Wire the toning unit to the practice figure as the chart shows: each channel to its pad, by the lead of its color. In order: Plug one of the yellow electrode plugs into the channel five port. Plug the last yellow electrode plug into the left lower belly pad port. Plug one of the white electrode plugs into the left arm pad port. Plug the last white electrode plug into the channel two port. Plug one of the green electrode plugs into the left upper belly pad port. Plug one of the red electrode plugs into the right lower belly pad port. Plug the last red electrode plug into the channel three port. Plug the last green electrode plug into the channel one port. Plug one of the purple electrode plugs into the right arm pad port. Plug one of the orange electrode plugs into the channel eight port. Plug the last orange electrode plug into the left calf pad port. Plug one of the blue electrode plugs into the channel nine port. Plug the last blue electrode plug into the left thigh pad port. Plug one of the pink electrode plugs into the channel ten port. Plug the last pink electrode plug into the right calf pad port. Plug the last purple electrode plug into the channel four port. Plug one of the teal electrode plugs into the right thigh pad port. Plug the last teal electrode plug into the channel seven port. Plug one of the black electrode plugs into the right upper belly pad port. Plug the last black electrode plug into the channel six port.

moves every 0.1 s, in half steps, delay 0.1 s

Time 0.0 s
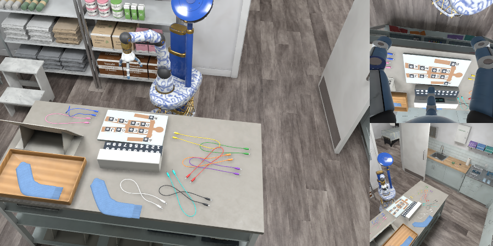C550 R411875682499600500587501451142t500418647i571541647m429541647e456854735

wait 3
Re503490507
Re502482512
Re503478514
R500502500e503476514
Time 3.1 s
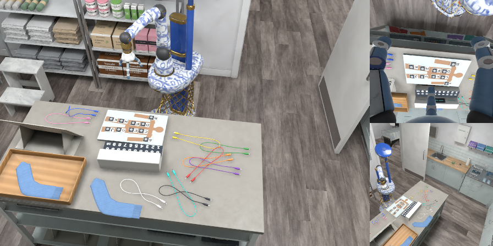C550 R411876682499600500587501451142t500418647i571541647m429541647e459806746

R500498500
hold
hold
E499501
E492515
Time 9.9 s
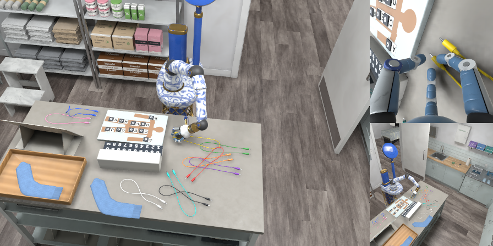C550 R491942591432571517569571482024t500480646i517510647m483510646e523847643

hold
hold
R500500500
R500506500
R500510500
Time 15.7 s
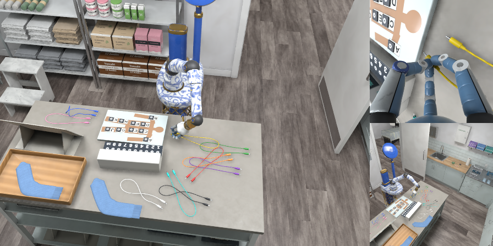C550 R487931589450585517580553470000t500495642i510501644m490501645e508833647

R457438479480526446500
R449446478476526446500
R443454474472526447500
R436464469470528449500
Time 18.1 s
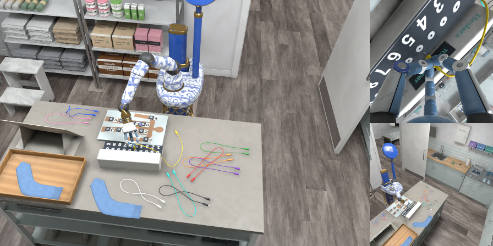C550 R428925557527568432524427436000t500495642i510501644m491501645e445833654

R501506508492498499500
R503506506494498499500
R500506502
R500506500
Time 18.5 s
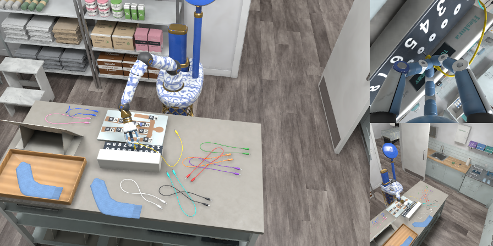C550 R428927558528564428524423441000t500495642i510501644m491501645e442834655

R502504500
R500502502
R500502502
R500502500
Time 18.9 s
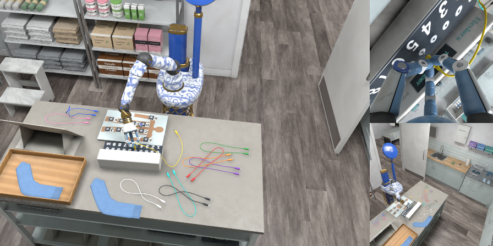C550 R428928558528564428524423441000t500495642i510501644m491501645e441834655

hold
R500500500
R500502500
hold
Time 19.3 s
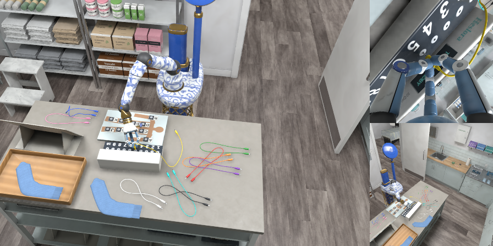C550 R428928558528564428524423441000t500495642i510501644m491501645e441835655

hold
R500502500
hold
hold
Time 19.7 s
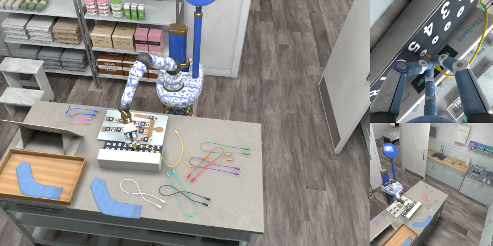C550 R428929558528564428524423441000t500495642i510501645m491501645e441835655

R500502500
hold
R500502500
hold
R500504500
hold
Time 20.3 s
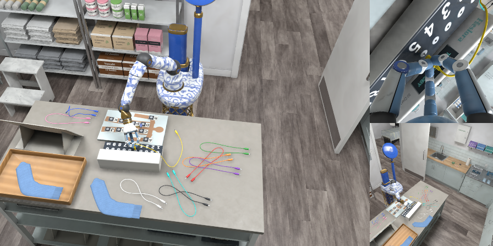C550 R428929558528564428524423441000t500495642i510501645m491501645e441835655

R500498500
hold
hold
hold
hold
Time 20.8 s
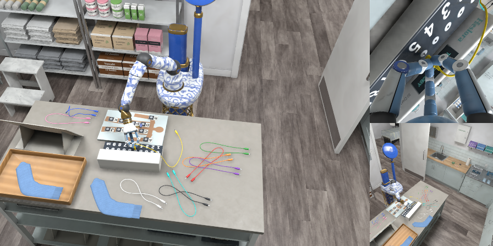C550 R428929558528564428524423441000t500495642i510501645m491501645e441835655

hold
hold
R500502500498500500500
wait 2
R500502498
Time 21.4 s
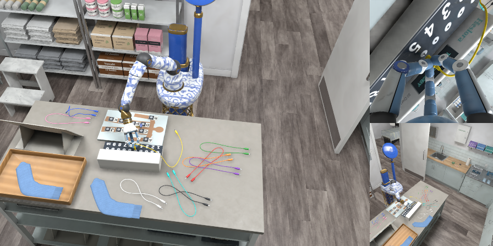C550 R428929558528563428524422442000t500495642i510501645m491501645e441835655

R500504498
hold
R500500500
hold
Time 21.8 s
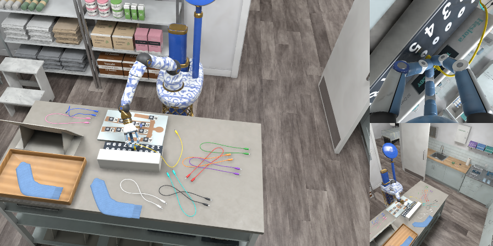C550 R428929558528563428524422442000t500495642i510501645m490501645e441835655

hold
hold
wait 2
R500502498t500516489i470487476m530487475
R498508498t500516488i470487475m531487474
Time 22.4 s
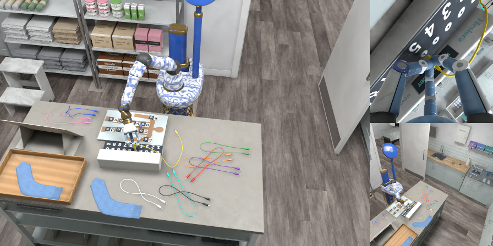C550 R428929558528563428524422442000t500495642i510501645m490501645e441835655

R498512500
R500516500
R500514500
R498516500
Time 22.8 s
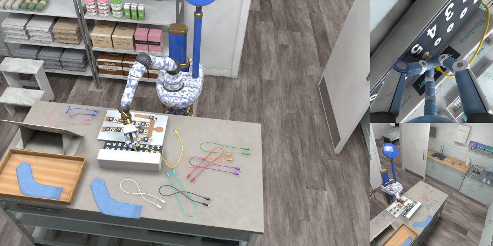C550 R428931558528563427524422442000t500497641i510502645m491501645e440836655

R498516500
R498518502
R498518502t500514490i469486474
R498520500
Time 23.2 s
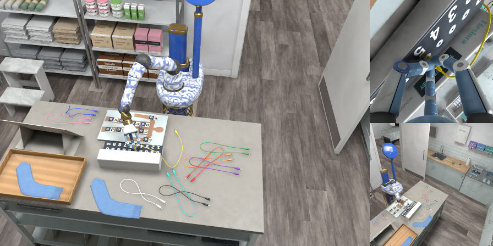C550 R428932558529562427524422442000t500498640i510502645m491503645e439837654

R498516500
R498512502
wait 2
R500500498500500500500t500513491
hold
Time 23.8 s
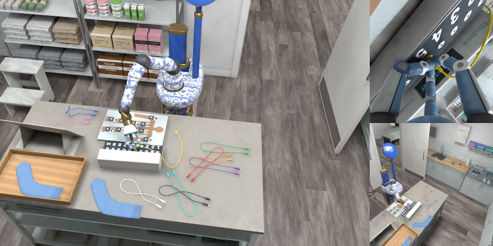C550 R428933558529562427524422443000t500498640i510502645m491503645e438838654

hold
hold
R500500500
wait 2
Rt500513490m530486474
Ri470487475m529486475
Rt500507495i477491483m522490483
Rt500495502i492499496m507499496
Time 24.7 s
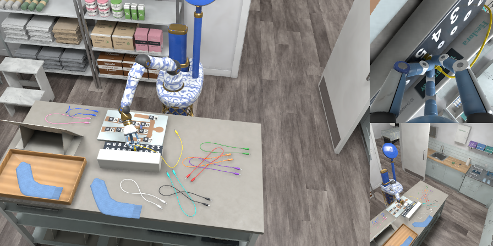C550 R428933558529562427524422442000t500498640i510502645m491502645e439837654

R498504500t500486506i503506502m495506502
R498506502502500500500t500485505i506508502m494508502
R498502502t500484505i506509502m494507502
R496498502t500484504i505507501
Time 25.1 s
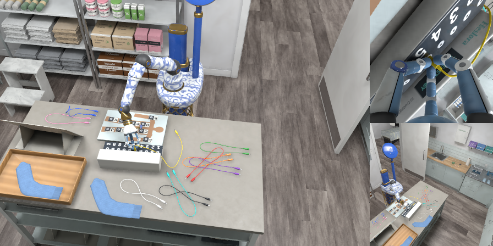C550 R428932558529563428524423442014t500488644i515509647m486509646e439837654

R493490511t500484504i503502500m497502500
R492482517t500485504i502500500m497501500
R489470527m498501500
R490460533
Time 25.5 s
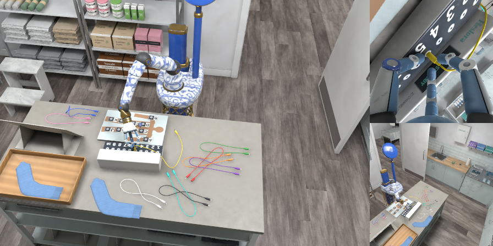C550 R426928562528563428524422442029t500473648i518511647m482510647e440833658

R510444531498496500500t500504500i500499500m500499500
R539436526502490498500t500508499
R572448530517482486500t500508498
R593468540534472476500
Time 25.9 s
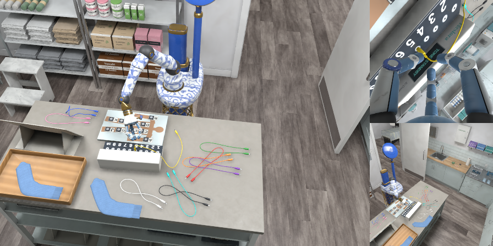C550 R434916569536565433525424440025t500478647i518510647m482510647e447825664

R595488542550468476500
R591502538560466483500
R582512533566468497500
R574516528567470508500
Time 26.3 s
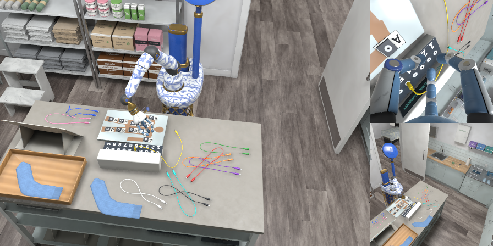C550 R454916579555580474533451419024t500480646i518510647m482510647e455826656

R569516526567474523500
R565518525564478533500
R563518523559480542500
R561522521554482548500
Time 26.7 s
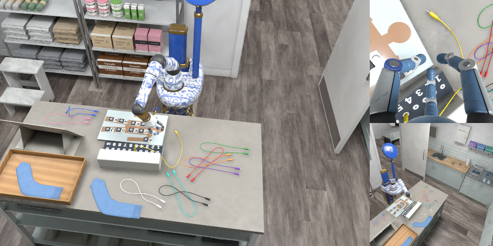C550 R468920586535591523552502414024t500480646i518510647m482510647e468833643

R561526521548484555500
R559530524543482560500
R557536524537482562500e610562461
R555540522531484563500
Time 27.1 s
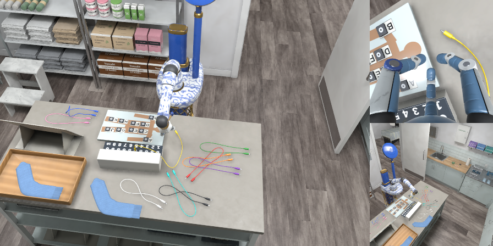C550 R479926592492584554549550429024t500480646i518510647m482510647e489844633

R551542520522486554500
R540540520514488539500
R521524512508492519500
R506508503
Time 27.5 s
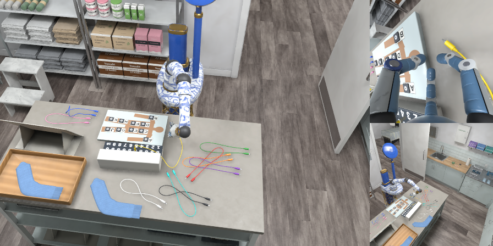C550 R487933595464570562536571440024t500480646i518510647m482510647e504855630

R500500500500500502500
hold
hold
R516512518498498498500
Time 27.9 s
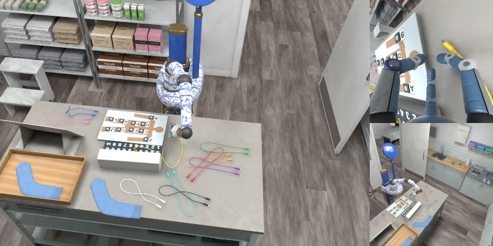C550 R487933595464570562536572440024t500480646i518510647m482510647e504855630

R530524535498494498500
R530528533
R518532520498496500500
R509532511
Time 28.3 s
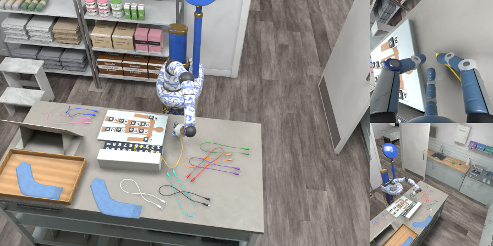C550 R492940602462571559538571440024t500480646i518510647m482510647e508852633

R505526506
R502522500
R500520500
R500512500
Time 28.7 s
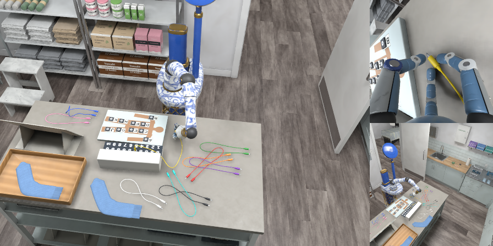C550 R493945602461571559538571440022t500480646i517508646m483508646e509855632

Ri500502500m500502500
Ri500504501m500504501
Rm500505501
Rt500502500i498503501m502503501
R498506500t500505500i496501501m504501501
R498510500
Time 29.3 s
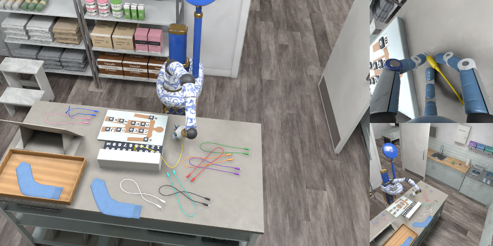C550 R493945602461571559538570440018t500482646i516506646m484506646e509855631

R498512502t500505500i496501501m504501501
Rt500505500i496501501m504502501
R498510502t500505500i498504501m501504501
R498510502t500504498i494502498m506502498
